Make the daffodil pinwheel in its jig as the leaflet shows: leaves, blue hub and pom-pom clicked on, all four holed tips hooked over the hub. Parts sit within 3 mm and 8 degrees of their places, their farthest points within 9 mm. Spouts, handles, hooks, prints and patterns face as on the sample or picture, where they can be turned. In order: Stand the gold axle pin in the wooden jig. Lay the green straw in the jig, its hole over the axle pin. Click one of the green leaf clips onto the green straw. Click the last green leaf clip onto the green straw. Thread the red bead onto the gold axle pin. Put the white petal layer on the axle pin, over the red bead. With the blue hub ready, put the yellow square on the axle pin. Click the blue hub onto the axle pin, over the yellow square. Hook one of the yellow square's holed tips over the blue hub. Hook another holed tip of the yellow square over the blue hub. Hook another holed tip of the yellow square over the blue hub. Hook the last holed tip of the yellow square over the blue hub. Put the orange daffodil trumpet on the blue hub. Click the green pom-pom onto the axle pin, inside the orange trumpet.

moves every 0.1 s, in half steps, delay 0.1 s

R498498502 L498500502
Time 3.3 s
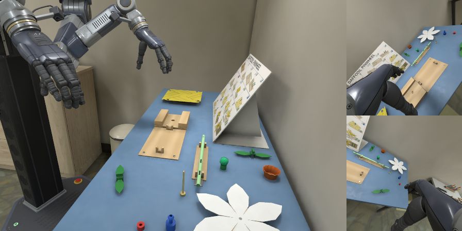C522 R436538370500600500587500450096t515488623i521606624m504606625r487607622l472604602e353531360 L481538456500600500413500550096t515512623i521394624m504394625r487393622l472396602e402531451

L500498502
L505494503500500498500
L509490505497500496500e511504502
L515484504497500492500e517508507
L521480507496500490500e524510510
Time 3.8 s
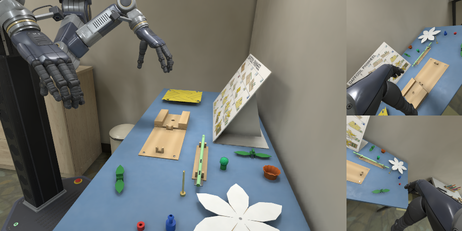C522 R436538370500600500587500450096t515488623i521606624m504606625r487607622l472604602e353531360 L482537456502600499413502550096t515512623i521394624m504394625r487393622l472396602e404532451

L525474506496500488500e530512511
L530470507496500486500e537514514
L532466509498502486500e541516518
L534464509497502484500e547518525
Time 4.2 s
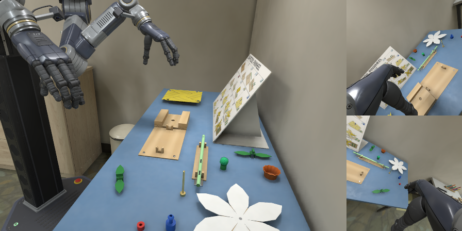C522 R436538370500600500587500450096t515488623i521606624m504606625r487607622l472604602e353531360 L489531456511599497414511550096t515512623i521394624m504394625r487393622l472396602e412535454

L534464509497504482500e547520531
L532464509499506482500e550522534
L530466509501506484500e551522542
L528472508501508484500e550524549
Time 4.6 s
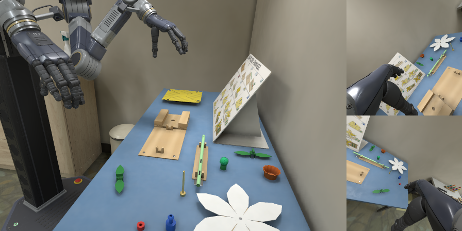C522 R436538370500600500587500450096t515488623i521606624m504606625r487607622l472604602e353531360 L496523458523597496418521552096t515512623i521394624m504394625r487393622l472396602e420538460

L526480508504510485500e549526555
L522488509506512489500e550524561
L515498508507512493500e545524566
L511510508508514497500e540524571
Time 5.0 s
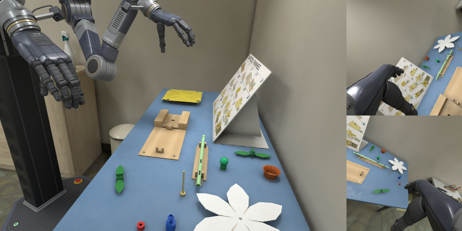C522 R436538370500600500587500450096t515488623i521606624m504606625r487607622l472604602e353531360 L503519459533594498424528559096t515512623i521394624m504394625r487393622l472396602e431543472

L508520511506514501500e534522576
L504530514507514503500e529522578
L501538516505514507500e523520579
L499542518502514512500e517516578
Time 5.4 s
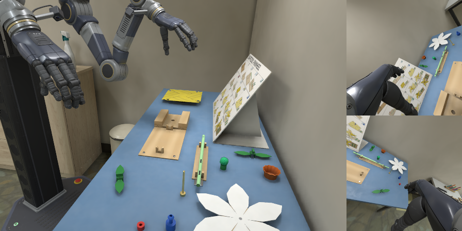C522 R436538370500600500587500450096t515488623i521606624m504606625r487607622l472604602e353531360 L505523461533594500431524569096t515512623i521394624m504394625r487393622l472396602e439548489

L496542523498512514500e511512579
L492542528495510519500e506512578
L489544532491508522500e500510575
L483546533490506524500e494510574
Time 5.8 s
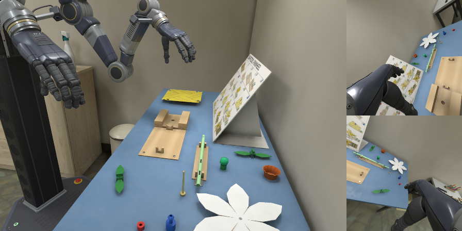C522 R436538370500600500587500450096t515488623i521606624m504606625r487607622l472604602e353531360 L503534466519598496436516575096t515512623i521394624m504394625r487393622l472396602e441552510

L477546532488506526500e487510573
L471546533488504528500e482508568
L467542532486502529500e478508562
L462538530484502529500e473506559
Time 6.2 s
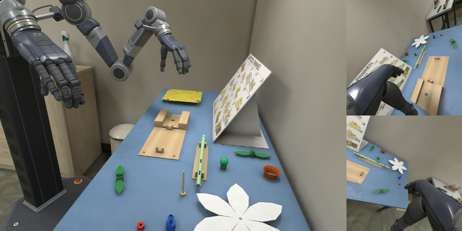C522 R436538370500600500587500450096t515488623i521606624m504606625r487607622l472604602e353531360 L498544472502599489436510576096t515512623i521394624m504394625r487393622l472396602e439554522

L460536529483502531500e470506553
L460530527483500531500e469504547
L459524525483498531500e466504542
L459520523480498529500e466504538
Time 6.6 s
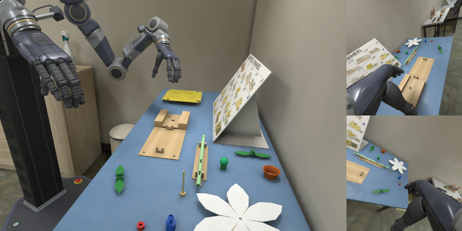C522 R436537371500600500587500450096t515488623i521606624m504606625r487607622l472604602e353531360 L487553478476594475435504576096t515512623i521394624m504394625r487393622l472396602e430556537

L460516519480498528500e467504532
L464510516482496527500e468504527
L466506514482496525500e469502523
L470502513481496521500e471504519
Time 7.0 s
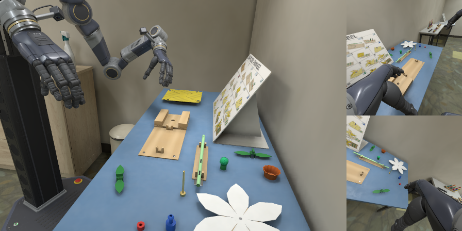C522 R436538371500600500587500450096t515488623i521606624m504606625r487607622l472604602e353531360 L480555481460583462433501574096t515512623i521394624m504394625r487393622l472396602e423557542

L473500510483496519500e474502516
L477498510486498516500e480500513
L481496509488498514500e483500509
L483496507488498514500e485502508
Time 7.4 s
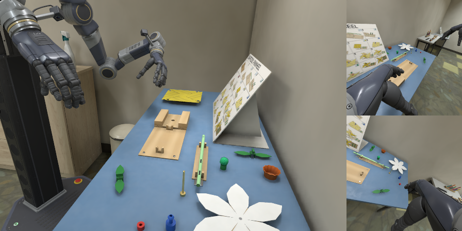C522 R436537371500600500587500450096t515488623i521606624m504606625r487607622l472604602e353531360 L473555483449571451431500572096t515512623i521394624m504394625r487393622l472396602e417558545

L486498504491498509500e487502506
L490498504493498507500e490500504
L492496503e494500503
L496498501
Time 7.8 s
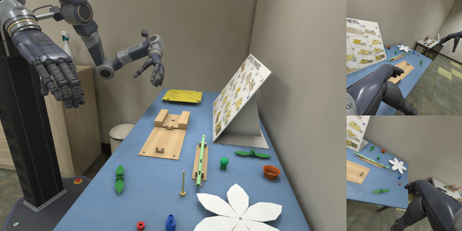C522 R436537370500600500587500450096t515488623i521606624m504606625r487607622l472604602e353531360 L470554484445562445429500571096t515512623i521394624m504394625r487393622l472396602e414558547

L498500500500500500500
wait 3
L498498500
hold
L496496501
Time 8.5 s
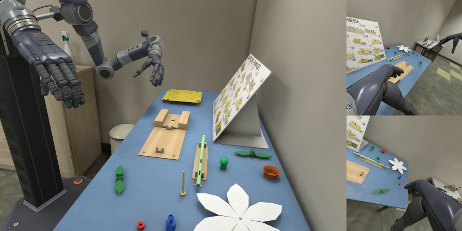C522 R436538371500600500587500450096t515488623i521606624m504606625r487607622l472604602e353531360 L470554484444562444429500571096t515512623i521394624m504394625r487393622l472396602e413558547

hold
hold
hold
B503500503
B512499511
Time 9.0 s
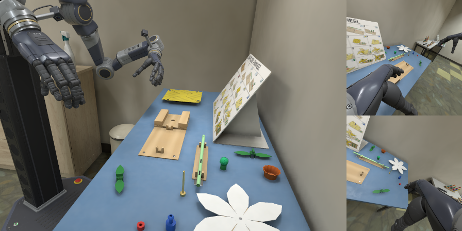C522 R436538371500600500587500450096t515488623i521606624m504606625r487607622l472604602e353531360 L470554484444562444429500571096t515512623i521394624m504394625r487393622l472396602e413558547

B523499521
B534499531
B542499538
B548499544
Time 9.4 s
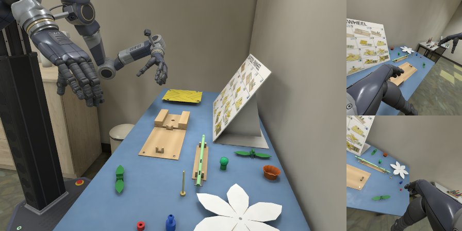C522 R450537371500600500589500455096t515488623i521606624m504606625r487607622l472604602e368531355 L476554487448562441425500566096t515512623i521394624m504394625r487393622l472396602e417558545

B552499547
B553499548
B551499547
B546499543
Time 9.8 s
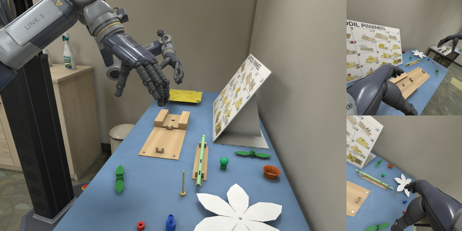C522 R489538375500600500596500471096t515488623i521606624m504606625r487607622l472604602e415531346 L497554494458562434415500553096t515512623i521394624m504394625r487393622l472396602e429558542

B540499537
B532500529
B521500520
B510499509
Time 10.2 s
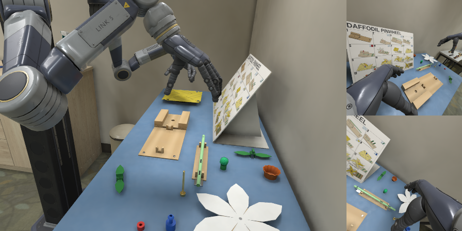C522 R514538382500600500598500481096t515488623i521606624m504606625r487607622l472604602e440531346 L509554501465562429410500544096t515512623i521394624m504394625r487393622l472396602e435558541

hold
hold
hold
R504502501
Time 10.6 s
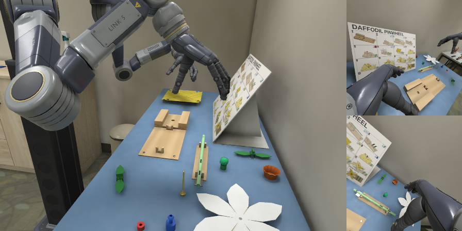C522 R515537383500600500598500482096t515488623i521606624m504606625r487607622l472604602e441531345 L509554501466562429410500543096t515512623i521394624m504394625r487393622l472396602e436558541

hold
hold
hold
hold
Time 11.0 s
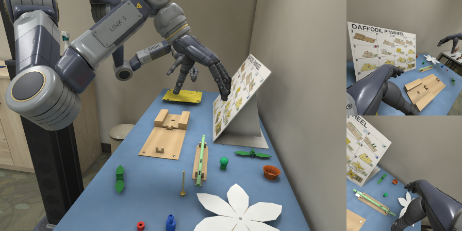C522 R516538383500600500598500482096t515488623i521606624m504606625r487607622l472604602e441531345 L510554501466562429410500543096t515512623i521394624m504394625r487393622l472396602e436558541

R498502500 L498502500
R498512500e502514500 L498512500e502512500
R498528500e502530500 L498528500e502530502
R498540500e502540500 L498540500e502540502
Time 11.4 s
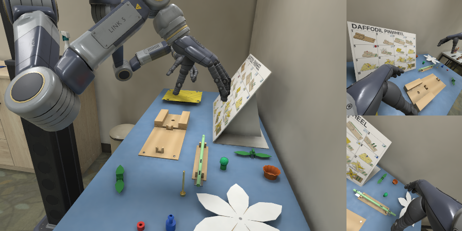C522 R516540383500600500598500482096t515488623i521606624m504606625r487607622l472604602e441535346 L510556501466562429410500543096t515512623i521394624m504394625r487393622l472396602e436561541

R498540500e502540500 L500540500e502540502
R498530500e502532498 L498530500e504534503
R498516502e502516498 L498516502e502518502
Re502504500
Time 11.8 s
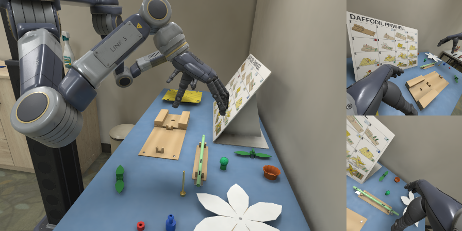C522 R516548383500600500598500482096t515488623i521606624m504606625r487607622l472604602e441541345 L510564501466562429410500543096t515512623i521394624m504394625r487393622l472396602e436569542

hold
hold
E496501
E477504
R498498500 E449510
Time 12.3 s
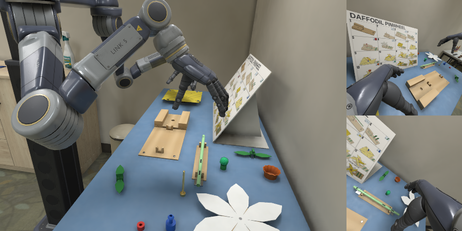C522 R516548383500600500598500482096t515488623i521606624m504606625r487607622l472604602e441541345 L510565501466562429410500543096t515512623i521394624m504394625r487393622l472396602e436569542

E427514
E425514
E446510
hold
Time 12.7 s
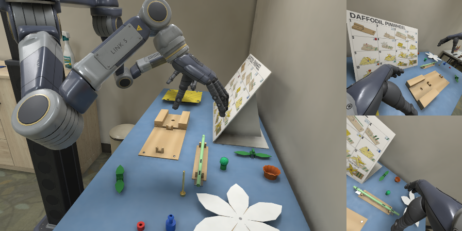C522 R516548383500600500598500482096t515488623i521606624m504606625r487607622l472604602e441541345 L510565501466562429410500543096t515512623i521394624m504394625r487393622l472396602e436569542

L498498498
hold
hold
hold
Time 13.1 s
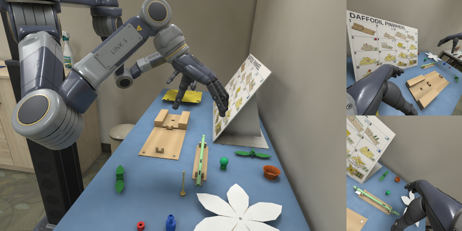C522 R516548383500600500598500482096t515488623i521606624m504606625r487607622l472604602e441541345 L510564501466562429410500543096t515512623i521394624m504394625r487393622l472396602e436569542

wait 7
R496498499
hold
hold
hold
hold
Li501500500r500508501l500501501
Li502500500m501500500r500538496l502520507
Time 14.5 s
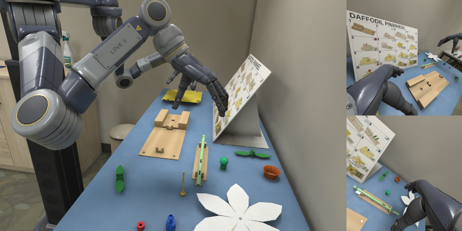C522 R516548383500600500598500482096t515488623i521606624m504606625r487607622l472604602e441541345 L510564501466562429410500543096t515512623i521394624m504394625r487393622l472396602e436569542

Li502500500m502500500r502563471l505552498
Lr502552451l507562471
Lr502525452l505540452
Lr501504474l502512464
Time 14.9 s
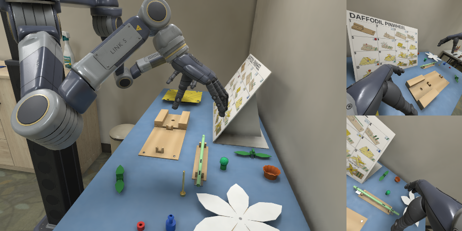C522 R516548383500600500598500482096t515488623i521606624m504606625r487607622l472604602e441541345 L510564501466562429410500543096t515512623i523394624m506394625r489459583l478458588e436569542

Ll500499483
hold
Rm500499500 Lr500500498
Ri498500500m500485500r500492501l500499501 Lr500500499l500500499
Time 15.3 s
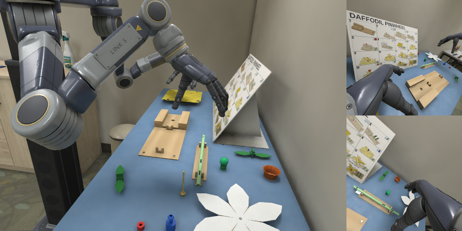C522 R516548383500600500598500482096t515488623i521606624m504606625r487607622l472604602e441541345 L510564501466562429410500543096t515512623i523394624m506394625r490460567l478461561e436569542

Ri496500500m500453485r500462496l502480507
Ri495500500m501445465r502438471l505448498
Rm502460454r502448450l507438471
Ri498500500m502484465r503475452l505460452
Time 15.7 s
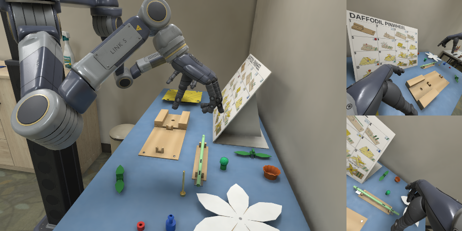C522 R516548383500600500598500482076t515488623i517605624m505552600r488552605l475564606e441541345 L510564501466562429410500543096t515512623i523394624m506394625r490460566l478461560e436569542

Rr501496474
Rl500501483
Rr500500498l501500498
R498504498500498500500t500508501i500492501r500500499l500501498 L498506500t500492501i500511501m500508500
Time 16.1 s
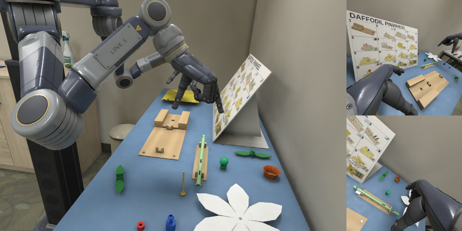C522 R516548383500600500598500482072t515488623i515606624m506544575r490540567l479538561e441541345 L510564501466562429410500543096t515512623i523394624m506394625r490460566l478461560e436569542

R494510491502496500500t500512501i500489501 L496518501t500488501i500515501m500512500
R490522479504490499500t500513501i500488501 L496534503t500488501i501513500m500512500
R486536466506484501500t500510497i500487491 L496554503t500488500i501511500m500512500
R484548456508478500500t500511491i500486486 L494556501t500487500i500512500m500512500
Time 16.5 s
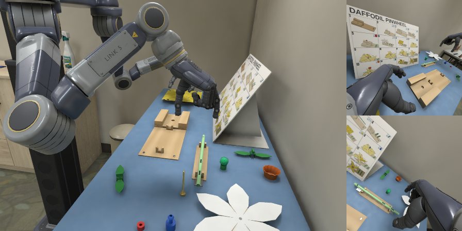C522 R514553379499600503599501489049t515503624i515589624m506544575r490540566l478539560e434546345 L510572502466562429410500543073t515498624i524412625m506408625r490460566l478461560e434571538

R480556447510474500500t501513483i501488484 L496542501t500488500i500512500m500512500
R479562443512472500500i501490491 L498524500t500488500i500512500m500512500
R479564443512472500500t500511491i501490496 L498508500t500489500i500512500m500512500
R480558447510472500500t500510497i501490499 Lt500490500i500505500m500512500
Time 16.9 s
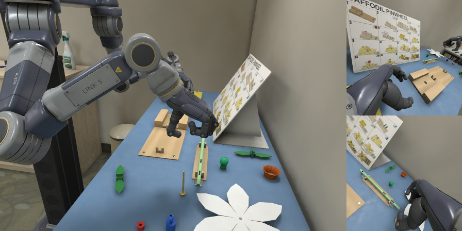C522 R510565368498599511600501508029t517515608i516575608m506544575r490540566l478539560e422553348 L509579502466561429410500543045t515484624i524426625m506422625r490460566l478461560e433572535

R481552455508476500500t501510499i501489500e471508506 Lt500491500i500505500m500505500
R485540464506482499500t501509500i501495500 Lt500497500m500505500
R489526476504488499500t501506500i501495500 Lt500497500
R493512487502492500500t500506500 Lt500497499i500502499m500504499r500500499l501500499
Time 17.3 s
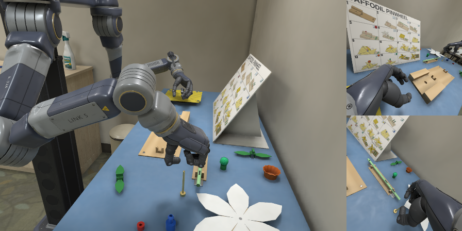C522 R507576359496599516597500524011t517528607i518564608m506544574r490540566l478539560e415556350 L509579502466562429410500543029t515476625i524432626m506431625r490460566l478461560e433572535

R497504496t499496499i500497499m500500499r500500499 Lt500498500i500501500m500501500r500499500l501500500
Rt500498500i500499500m500499500
Rt501502500 Li500499500
Rt501504500
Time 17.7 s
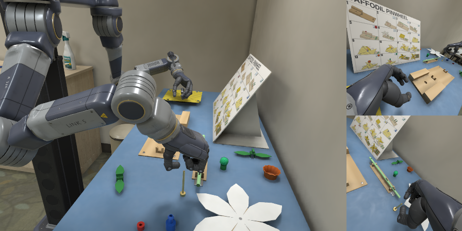C522 R507577358496598517597500526008t517529607i518561608m506543574r490540566l478539560e414556350 L509579502466562429410500543025t515474624i524433625m506433625r490459566l479461560e433572535

Rt500501499i500499499
Rt500501500i499500500m500501500
Rt500501500 L498500500
Ri500501500
L498500502
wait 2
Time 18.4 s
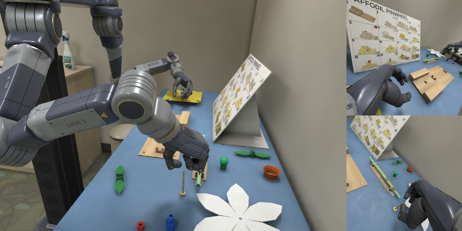C522 R507577358496599517597500526006t518532606i518562608m506544574r490540566l478539560e414556350 L509579502466562429410500543026t515474625i524432625m506433625r490459566l479461560e433572535

R498512500
R500524500
R500532502r500500501
R500536502
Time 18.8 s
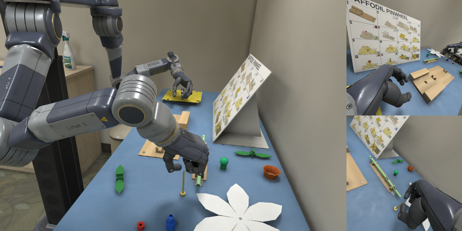C522 R507580358495598517597500526006t518532606i518562608m506544574r490540566l478539560e414558352 L509579502466562429410500543026t515474625i524433625m506433625r490459566l479461560e433572535

R498528500
R498518500
R498508500
hold
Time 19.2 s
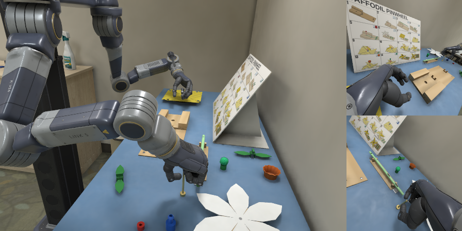C522 R507586358495598517597500526006t518532606i518562608m506544574r490540566l478539560e413560354 L509579502466562429410500543026t515474625i524433625m506433625r490459566l479461560e433572535

hold
Rt500504500i500496500
Rt500505500i500495500
hold
Ri501495500
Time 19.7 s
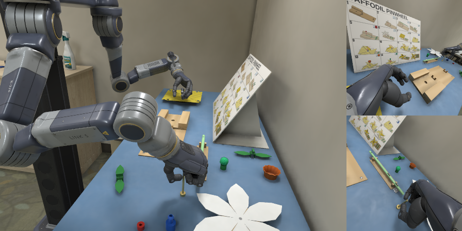C522 R507586358496598517597500526001t518535606i518559608m506544574r490540566l478539560e413560354 L509579502466562429410500543026t515474625i524432625m506433625r490459566l479461560e433572535

Ri501495500
Rt500501500i501495500
Rt500498500i500500499
Rt500499499i500500499m500500498r500500498l501500499
